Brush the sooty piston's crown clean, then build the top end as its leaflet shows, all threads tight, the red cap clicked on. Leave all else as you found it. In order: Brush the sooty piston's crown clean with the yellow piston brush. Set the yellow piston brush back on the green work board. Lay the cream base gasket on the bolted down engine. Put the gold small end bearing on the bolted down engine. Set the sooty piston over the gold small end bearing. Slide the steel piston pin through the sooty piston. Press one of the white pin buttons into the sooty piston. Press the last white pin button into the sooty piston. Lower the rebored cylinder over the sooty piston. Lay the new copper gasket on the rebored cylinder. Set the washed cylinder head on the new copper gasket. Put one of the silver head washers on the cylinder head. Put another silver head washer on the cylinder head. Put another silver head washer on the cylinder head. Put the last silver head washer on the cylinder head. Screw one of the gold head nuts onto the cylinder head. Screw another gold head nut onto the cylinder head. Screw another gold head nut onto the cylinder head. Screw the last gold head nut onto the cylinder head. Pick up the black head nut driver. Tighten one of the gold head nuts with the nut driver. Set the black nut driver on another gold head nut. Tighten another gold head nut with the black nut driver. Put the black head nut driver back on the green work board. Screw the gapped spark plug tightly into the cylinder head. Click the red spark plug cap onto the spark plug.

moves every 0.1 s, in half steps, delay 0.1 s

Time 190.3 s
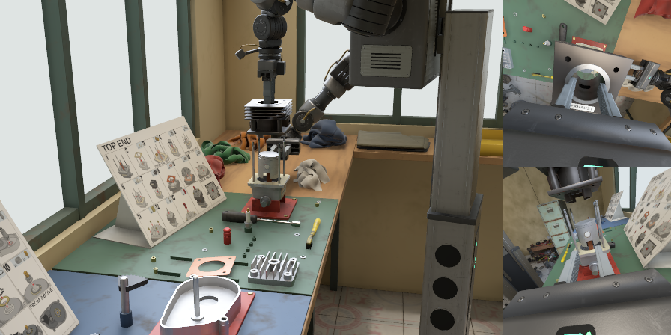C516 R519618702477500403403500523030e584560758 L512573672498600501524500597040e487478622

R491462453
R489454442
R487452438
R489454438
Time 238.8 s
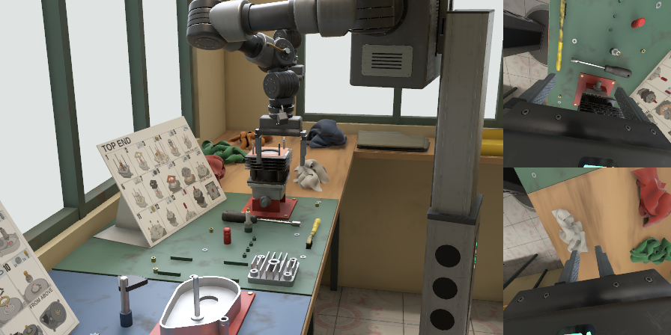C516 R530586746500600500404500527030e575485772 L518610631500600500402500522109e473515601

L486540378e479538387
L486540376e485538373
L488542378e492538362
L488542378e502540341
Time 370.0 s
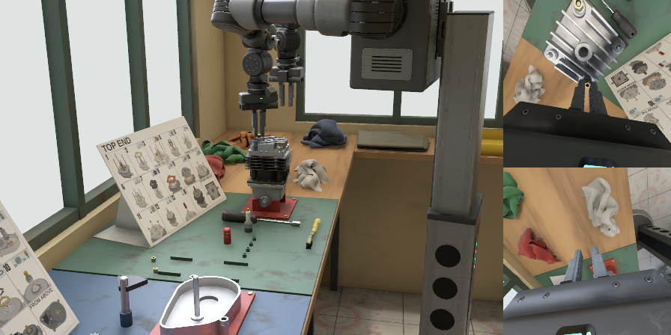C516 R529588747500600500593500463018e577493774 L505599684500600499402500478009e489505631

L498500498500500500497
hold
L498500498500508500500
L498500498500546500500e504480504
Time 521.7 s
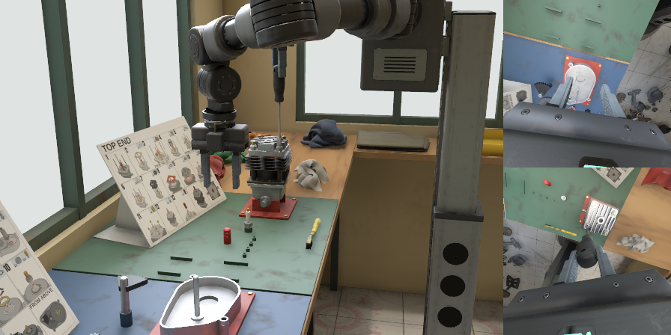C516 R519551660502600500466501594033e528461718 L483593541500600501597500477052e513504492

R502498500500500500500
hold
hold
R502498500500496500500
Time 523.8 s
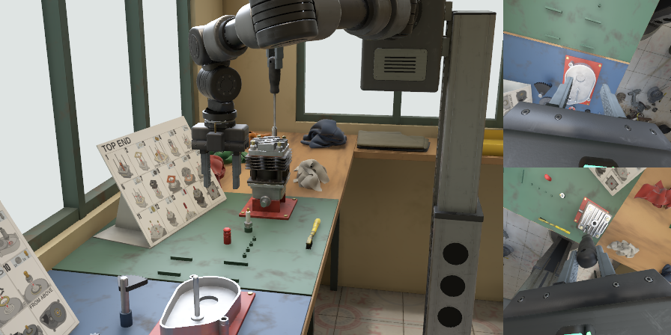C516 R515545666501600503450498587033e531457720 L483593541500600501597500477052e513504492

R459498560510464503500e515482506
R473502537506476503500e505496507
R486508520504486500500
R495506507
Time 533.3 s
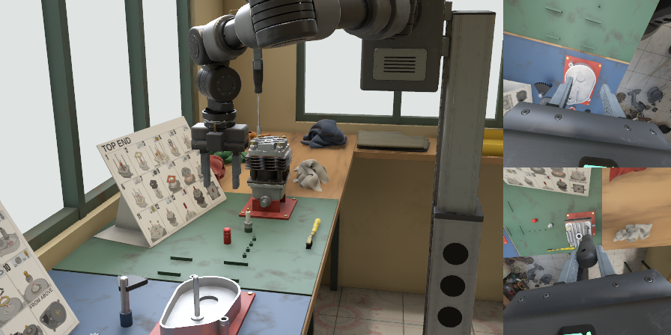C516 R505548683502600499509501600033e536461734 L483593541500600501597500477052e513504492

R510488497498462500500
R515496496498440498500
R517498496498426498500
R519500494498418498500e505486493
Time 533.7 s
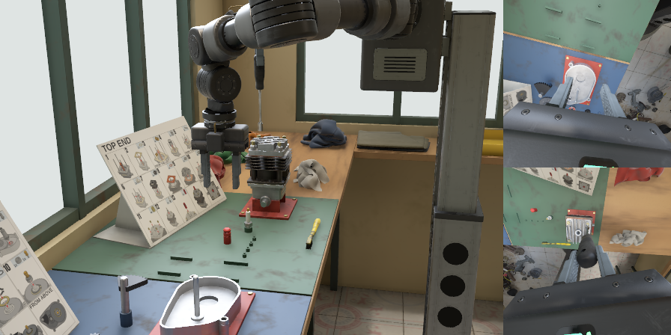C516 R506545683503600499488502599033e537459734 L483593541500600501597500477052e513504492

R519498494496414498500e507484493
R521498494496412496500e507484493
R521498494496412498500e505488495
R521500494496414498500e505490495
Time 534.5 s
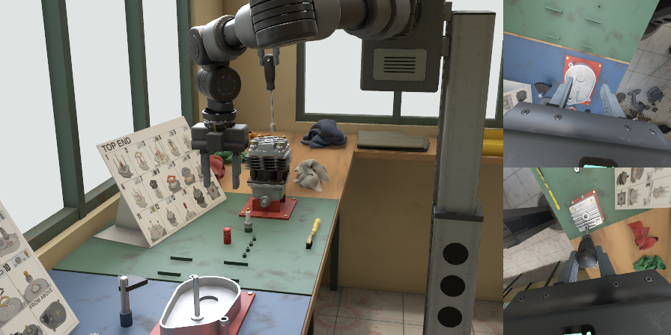C516 R513545681507600500405507532033e539454731 L483593541500600501597500477052e513504492

R519500494495418495500
R517498496494428497500
R512498497494442497500
R508504497496462498500e501494494
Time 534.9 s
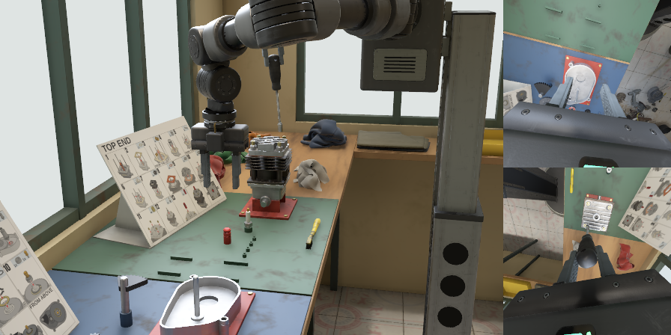C516 R517546680510600501403510479033e539453730 L483593541500600501597500477052e513504492

R506508499498478498500
hold
R502502500500496500500
hold
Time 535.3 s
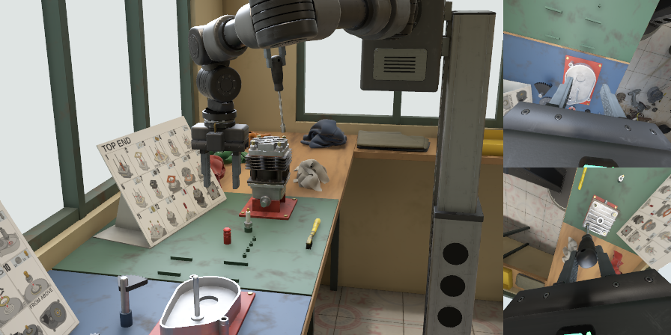C516 R518547679510599501408510461033e539453729 L483593541500600501597500477052e513504492

hold
R500500500
R500502500
R500506500
R500508500
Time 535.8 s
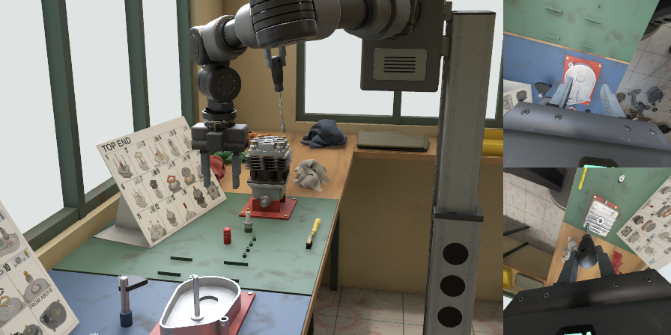C516 R518547679510599501409510461033e538453729 L483593541500600501597500477052e513504492

R500510498
R500508498
R500506500
hold
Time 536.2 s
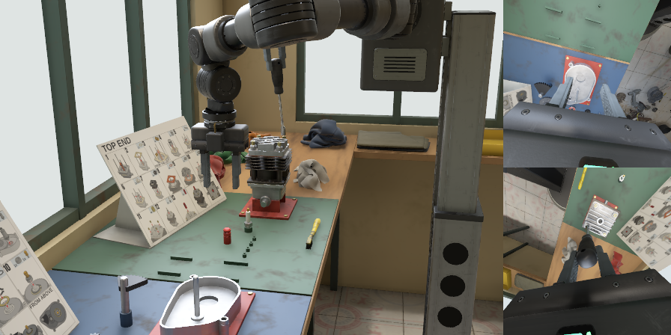C516 R518549679510599501409510461033e537454729 L483593541500600501597500477052e513504492

R500502500
R500502500
hold
R502502500
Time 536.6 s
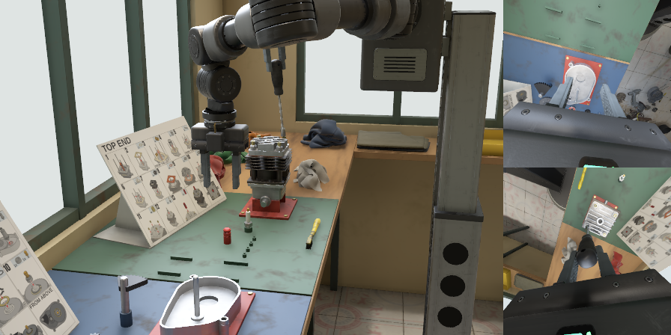C516 R518549679510599501409510461033e537454729 L483593541500600501597500477052e513504492

hold
R504500500500502500500
R506500501
R506500501500504500500
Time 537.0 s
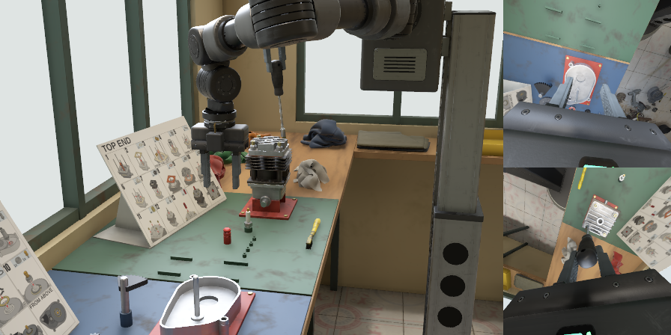C516 R518550679510599501408510461033e537455729 L483593541500600501597500477052e513504492

R506500499
hold
R506500499500502500500
R506500499500508498500
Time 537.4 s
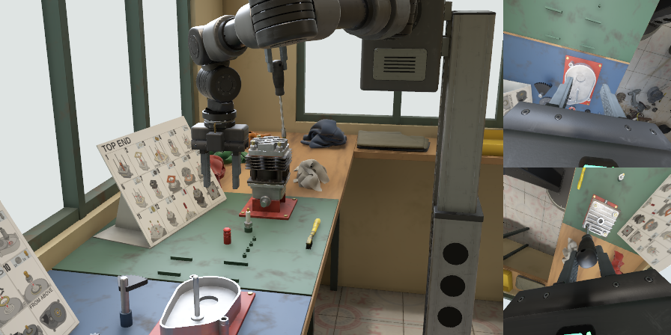C516 R519550679509600502408509463033e537454730 L483593541500600501597500477052e513504492

R504500500502520498500
R502502500502524496500
R502502502502520496500
R502502500500514498500
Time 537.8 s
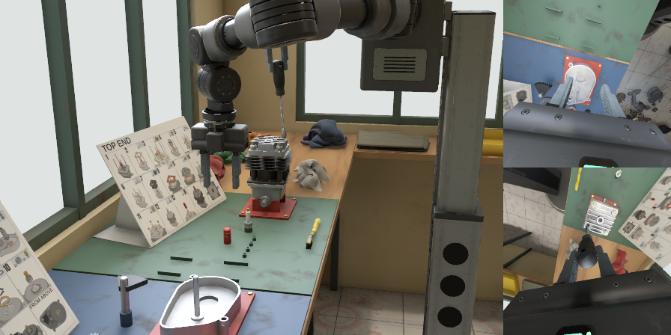C516 R519550679509600501404509472033e537455730 L483593541500600501597500477052e513504492

R502502500500510498500
R502502500500508498500
hold
hold
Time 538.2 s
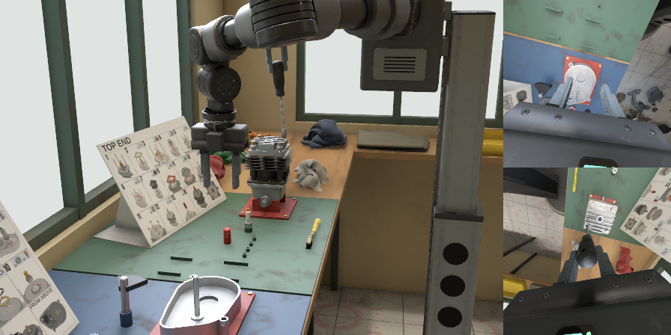C516 R519550679510600501403510480033e537455730 L483593541500600501597500477052e513504492

hold
R508498499502500502500
R514498498501500506500
R520498498501500510500
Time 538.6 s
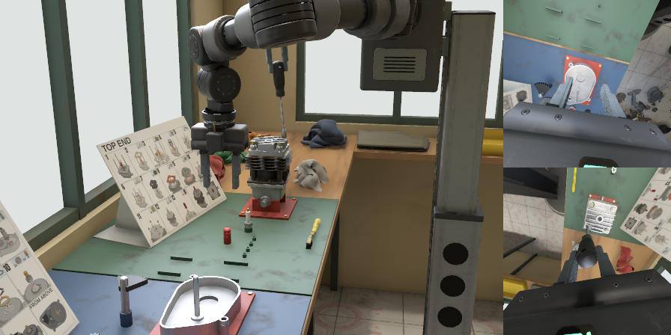C516 R520550679508600502402508481033e537455730 L483593541500600501597500477052e513504492

R520500498501500510500
R516502498501500508500
R510502499
R504502498
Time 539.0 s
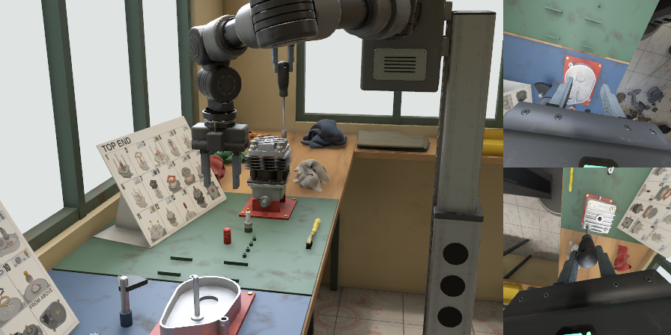C516 R523550679502600502402502481033e538454731 L483593541500600501597500477052e513504492

R504502500502500500500
hold
hold
hold
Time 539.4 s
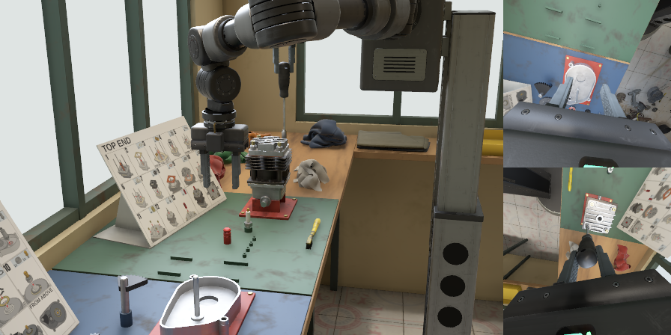C516 R523551678501600503402501481033e538454730 L483593541500600501597500477052e513504492

hold
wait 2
R502500500500514500500
R502500500500528500500
R502500500500538500500e502496498
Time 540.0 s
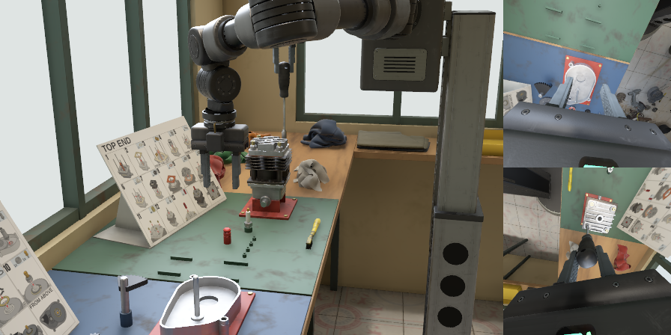C516 R523551679501600503401501485033e538454731 L483593541500600501597500477052e513504492

R500500500500538500500
R500500500500538500500
R500500500500538500500
R500500500500538500500
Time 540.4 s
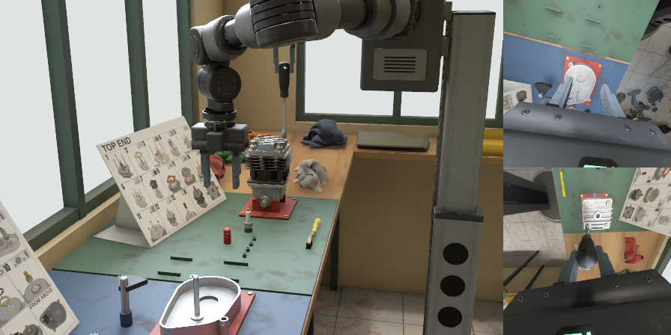C516 R523551679501600502400501510033e538454731 L483593541500600501597500477052e513504492

R500500500500538500500
R500500500500536500500
R500500500500538500500
R500500500500538500500
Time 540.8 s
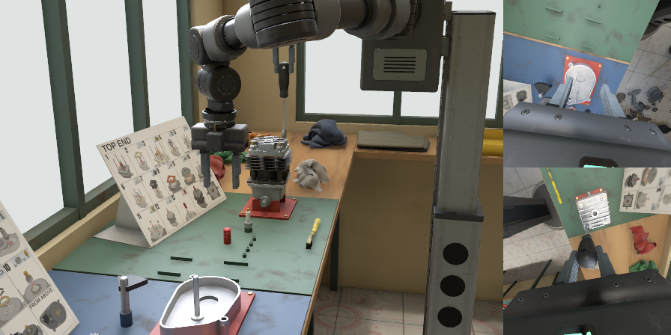C516 R523551679502600502405501530033e538454731 L483593541500600501597500477052e513504492

R500500500500538500500
R500500500500530500500
R500500500500522500500
R500500500500516500500
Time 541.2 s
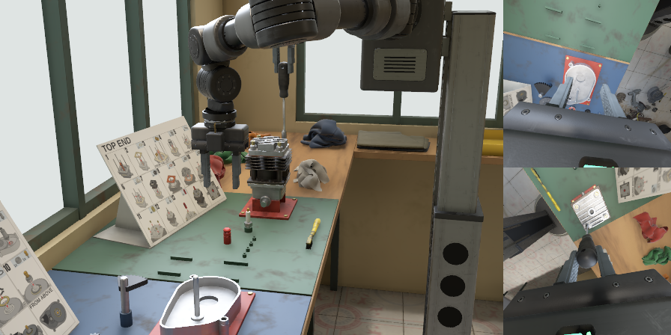C516 R523551679502600502414501550033e538455731 L483593541500600501597500477052e513504492

R500500500500514500500e502494498
R500500500500514500500
R500500500500514500500
R500500500500514500500
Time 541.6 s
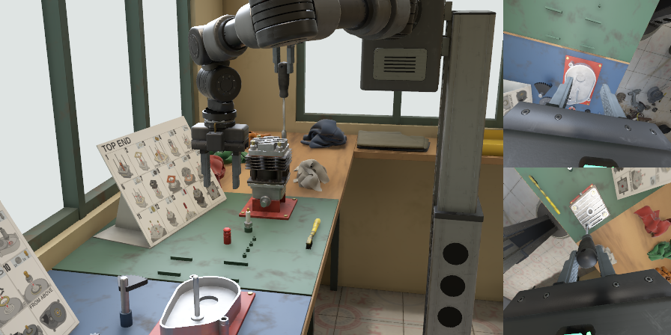C516 R523551679502600501419501558033e538454731 L483593541500600501597500477052e513504492

R500500502500514500500
R500500500500516500500
R500500500500516500500
R500500500500516500500
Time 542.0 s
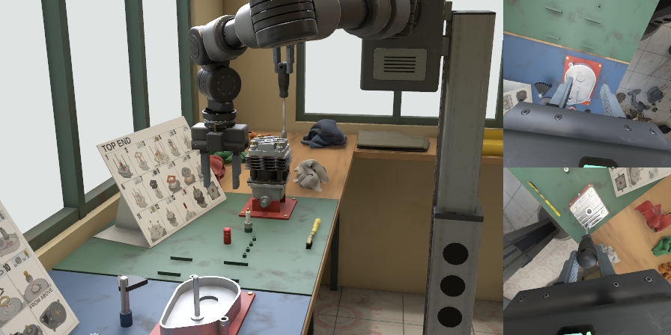C516 R523551679502600501423501564033e538454732 L483593541500600501597500477052e513504492

R500500500500516500500
R500500500500516500500
R500500500500514500500
R500500500500514500500
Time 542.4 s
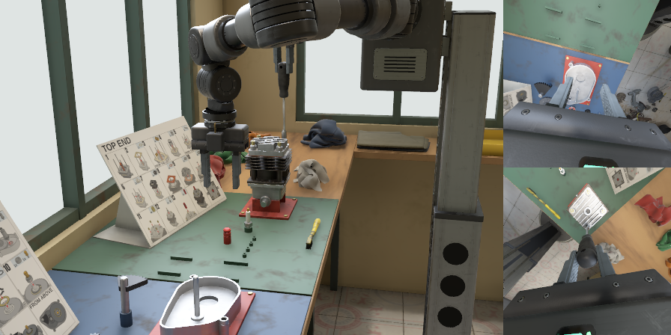C516 R523551679502600501429501570033e538455732 L483593541500600501597500477052e513504492

R500500500500516500500
R500500500500516500500
R500500500500516498500
R500500500500500498500
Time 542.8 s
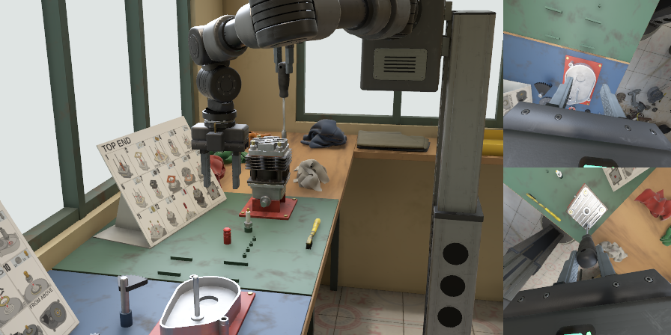C516 R523551679502600501435501576033e538455732 L483593541500600501597500477052e513504492

hold
hold
hold
hold
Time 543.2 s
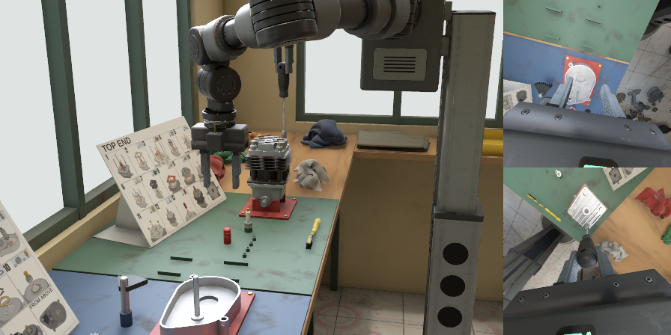C516 R523551679503600501434501575033e538455732 L483593541500600501597500477052e513504492

hold
R502498500500498500500
R502498500500496500500
R500494500500494500500
R500492500
R500488500
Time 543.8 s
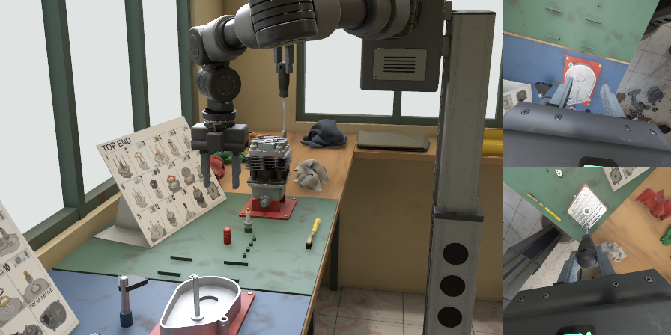C516 R523551679503600501433501574033e538455732 L483593541500600501597500477052e513504492

R502488500500498500500
R500490500
R500492500
hold
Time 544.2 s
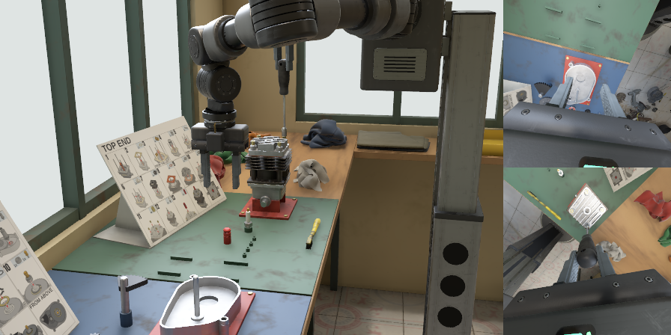C516 R523549679503600501431501573033e539454732 L483593541500600501597500477052e513504492

hold
hold
R502490500
R500484500500496502500
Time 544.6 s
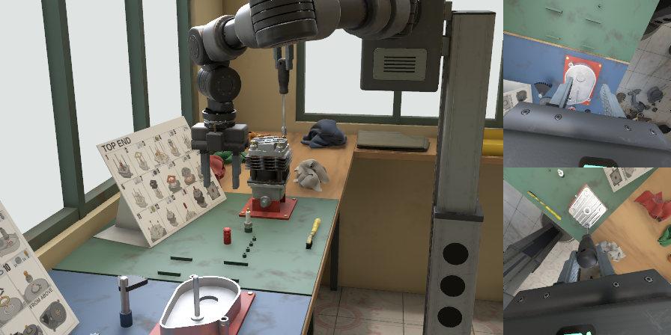C516 R523548679503600501432501573033e540453732 L483593541500600501597500477052e513504492

R489482489502484502500
R475488477504468504500
R458494459505450505500
R446496449507436507500e474488429
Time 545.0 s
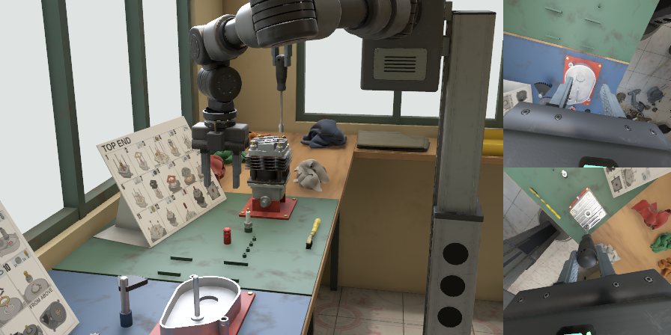C516 R519545675500600503420498560033e538451727 L483593541500600500597500477052e513504492

R440498443507428507500e473488418
R440498443507428507500e479490423
R451498452507438507500
R462500463505450505500
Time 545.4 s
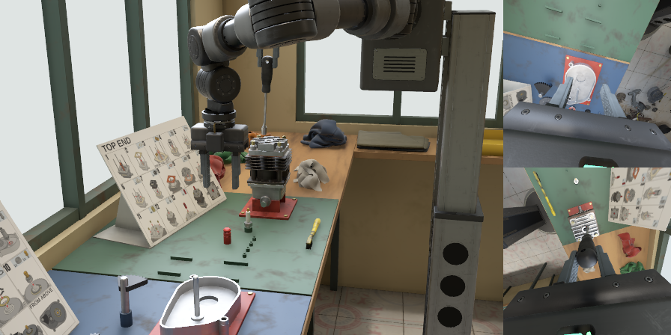C516 R510545665495600507403494523033e535450715 L483593541500600501597500477052e513504492

R475504477504466504500
R486508486502480502500
hold
hold
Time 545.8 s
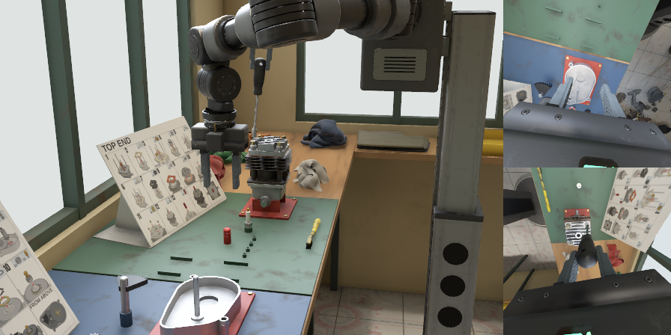C516 R505546661491599508400491502033e532450708 L483593541500600501597500477052e513504492

R500500500
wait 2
R500504500
R500508500
R502510500
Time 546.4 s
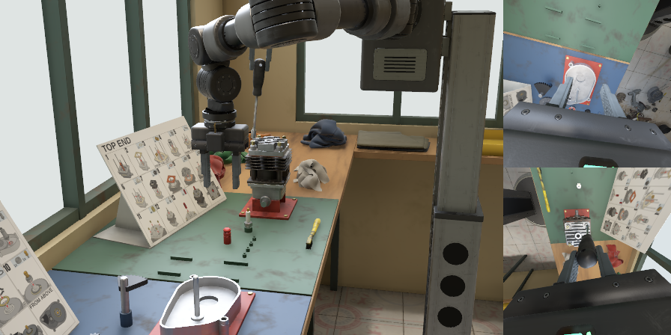C516 R505547661491599508400491502033e532451708 L483593541500600501597500477052e513504492

R502510502
R502508502500500498500
hold
R500502500
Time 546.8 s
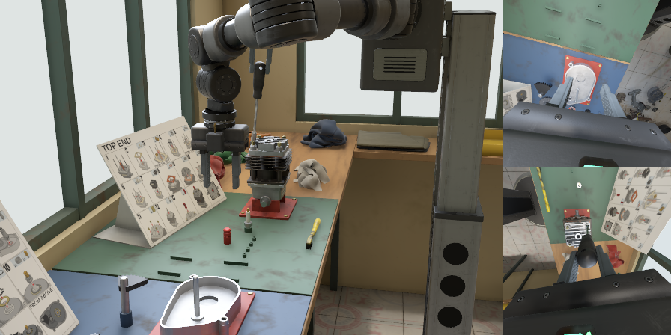C516 R505549661492599508400492502033e531452708 L483593541500600501597500477052e513504492

R500502500
hold
R502502500
R500502500
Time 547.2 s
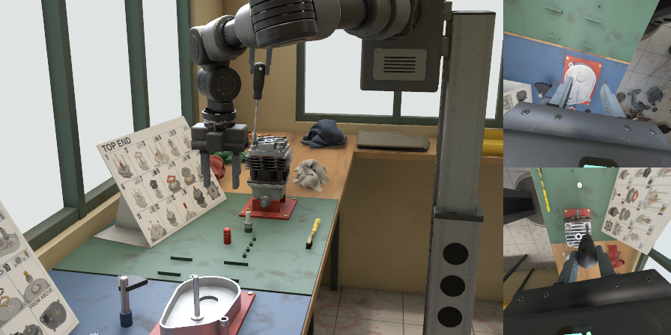C516 R505549661492599508400492502033e531452707 L483593541500600501597500477052e513504492

R498500502500502500500
hold
R496500504500504502500
hold
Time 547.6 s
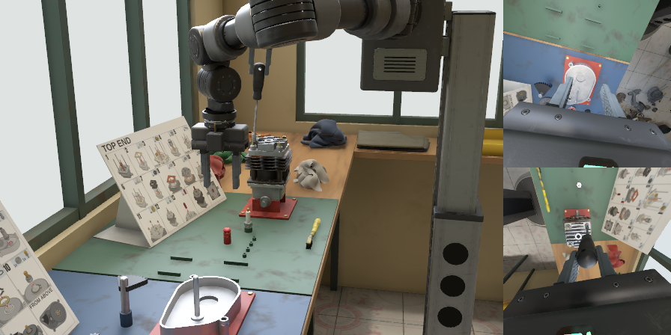C516 R505550661492599508400492503033e531452707 L483593541500600501597500477052e513504492

R496500504
R496500504500502502500
R496500504500504502500
R496500502500514502500
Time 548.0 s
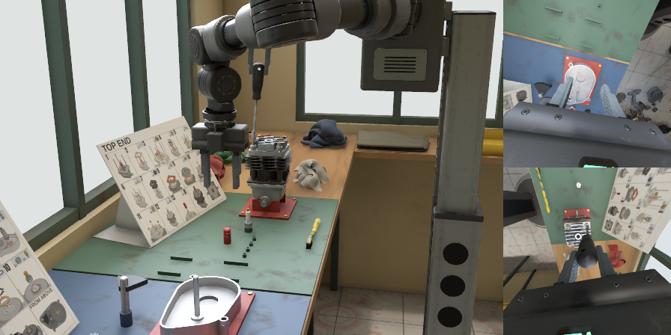C516 R504550662493599507400492505033e530453708 L483593541500600501597500477052e513504492

R496500502500522504500
R498500502500524504500
R500502502500516504500
R500502500500512504500
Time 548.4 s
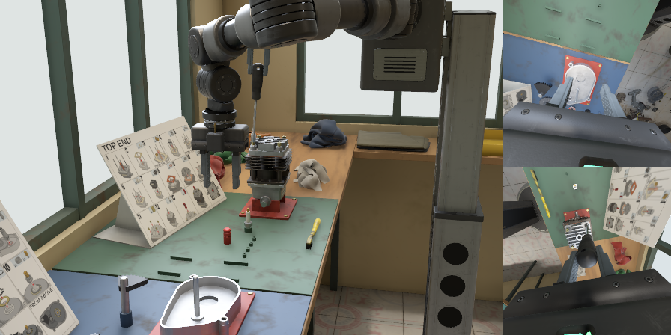C516 R504550662494600507402492517033e530453708 L483593541500600501597500477052e513504492

R500502500500510504500
hold
hold
hold
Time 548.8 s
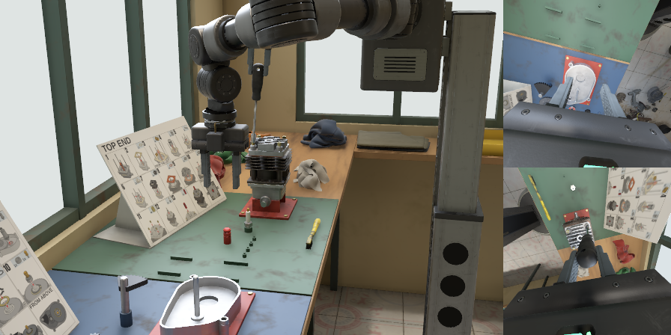C516 R504550662493599507403492523033e530454709 L483593541500600501597500477052e513504492

R493500505498500498500
R487500509495500493500
R482500512493500491500
R483500510493500491500
R487500509495500493500
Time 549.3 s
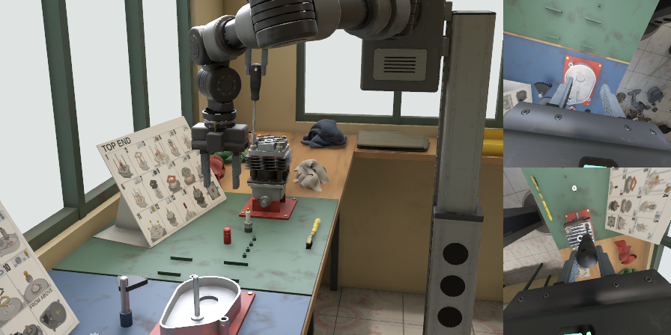C516 R502550663497600505403496523033e529455711 L483593541500600501597500477052e513504492

R494502503
R498504502
R498502500500500500500
R498502502
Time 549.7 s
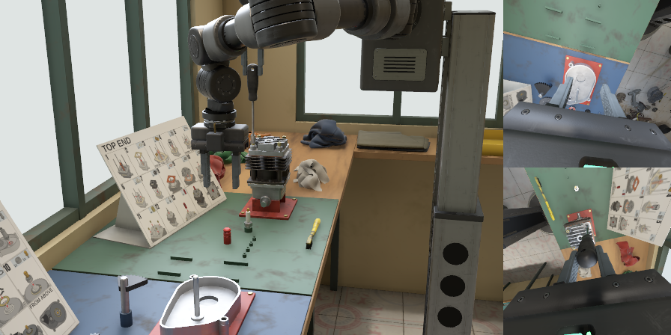C516 R500551664500600503403500523033e529457712 L483593541500600501597500477052e513504492

R498500502
hold
R500498500500500500500
hold
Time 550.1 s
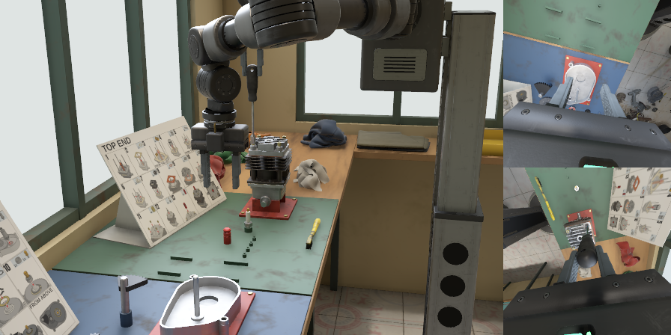C516 R500551664501600502403501523033e529457712 L483593541500600501597500477052e513504492

hold
R500500500500514500500
R500500500500528500500
R500500502500536500500
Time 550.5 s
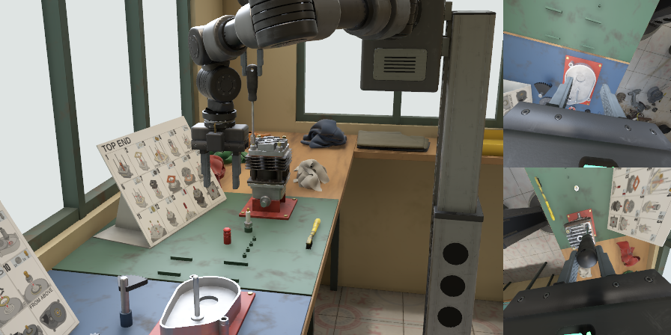C516 R500551664501600503404501528033e528457712 L483593541500600501597500477052e513504492

R500500502500538500500
R500500502500538500500e500502504
R500500500500538500500
R500500500500536500500
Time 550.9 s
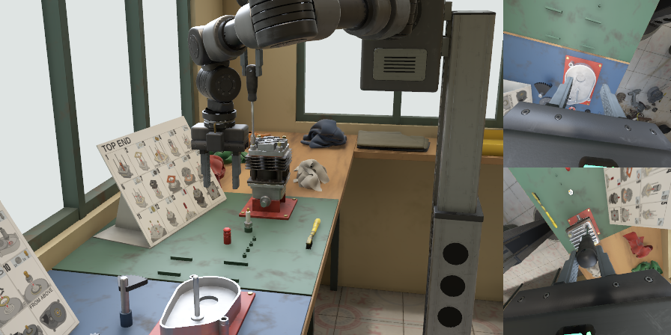C516 R500551664502600502412501548033e528458713 L483593541500600501597500477052e513504492

R500498500500536500500
R500498500500536500500
R500498500500538500500
R502498500500538500500
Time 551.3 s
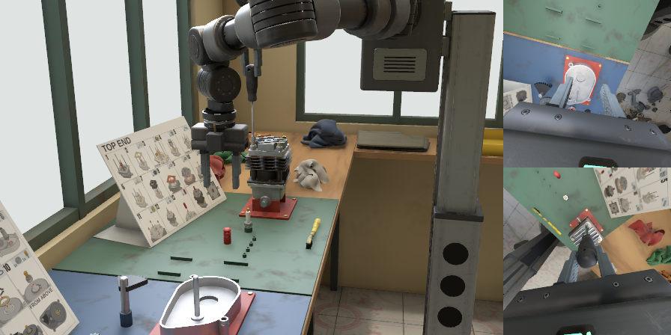C516 R500551664503600501426501567033e528459714 L483593541500600501597500477052e513504492

R502498500500538500500
R502498500500538500500
R500498502500538500500
R500498502500538500500
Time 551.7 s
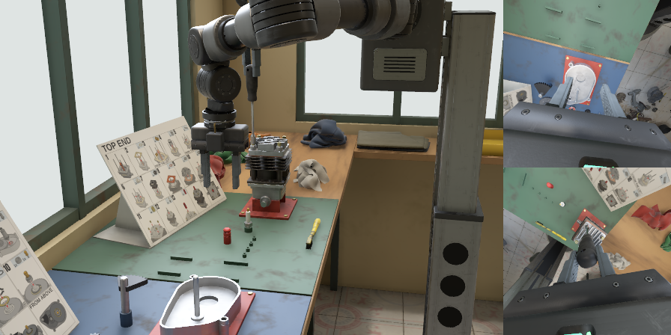C516 R500551664503600501447501585033e527461715 L483593541500600501597500477052e513504492

R500498500500538500500
R502498500500538500500
R502498500500536500500
R502498500500530500500
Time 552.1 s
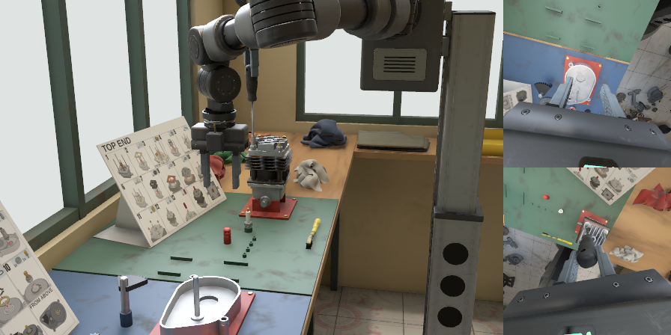C516 R500551664503600500465501594033e527462716 L483593541500600501597500477052e513504492

R500498500500522500500
R500498500500516500500
R500498500500514500500
R500498500500514500500e502496498
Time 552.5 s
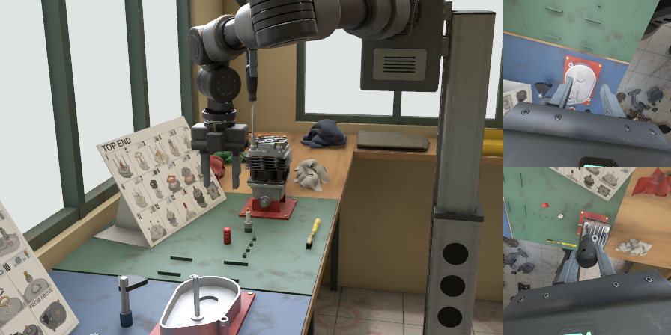C516 R500551664503600499480501598033e526463717 L483593541500600501597500477052e513504492

R500498500500516500500
R500498500500516500500
R500498500500516500500
R500498500500514500500
